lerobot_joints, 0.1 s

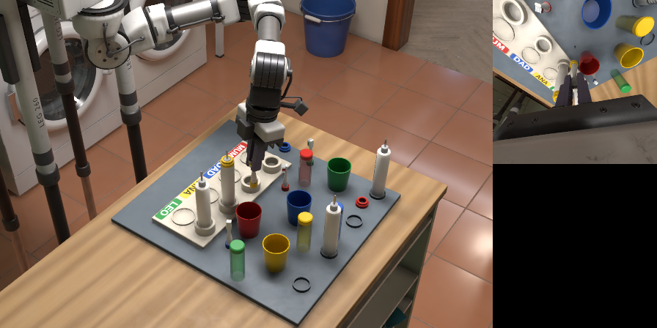R joints -54 100 81 108 71 90 57, 695 -43 171, -6 -14 -99, 92 -38 0, 10. Torso joints 667. Base. Camera 1347 -955 1151, -45 61 -66, 81 59 -1
{"j1.pos": -53.8, "j2.pos": 99.9, "j3.pos": 81.5, "j4.pos": 108.2, "j5.pos": 70.7, "j6.pos": 90.0, "j7.pos": 56.5, "grip.pos": 9, "t1.pos": 666.6, "forward.pos": 0.0, "left.pos": 0.0, "turn_left.pos": 0.0}

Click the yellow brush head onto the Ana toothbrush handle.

{"j1.pos": -53.0, "j2.pos": 101.2, "j3.pos": 78.2, "j4.pos": 107.1, "j5.pos": 67.8, "j6.pos": 94.2, "j7.pos": 65.5, "grip.pos": 0, "t1.pos": 666.6, "forward.pos": -0.1, "left.pos": 0.2, "turn_left.pos": 0.0}
